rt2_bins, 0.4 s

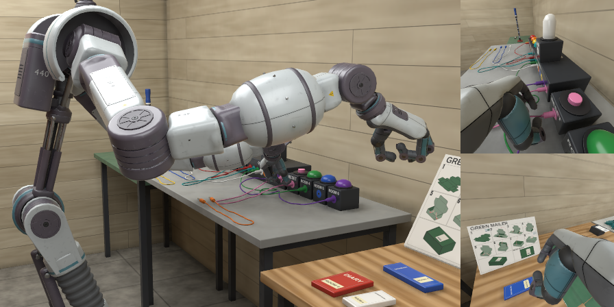R 583 -755 301, 30 36 -88, 76 -65 0, 10, tips 24 37 133, 26 80 135, 9 54 92. L 828 136 40, 46 -3 -89, 9 -99 8, 10, tips 24 -37 133, 26 -80 135, 9 -55 93. Base. Camera -357 -1733 553, 45 88 -17, 89 -46 -1

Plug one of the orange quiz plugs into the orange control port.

0 128 128 128 128 128 128 234 128 128 128 128 128 128 128 128 128 98 128 151 131 128 128 234 128 128 128 128 128 128 128 128 128 128 128 128
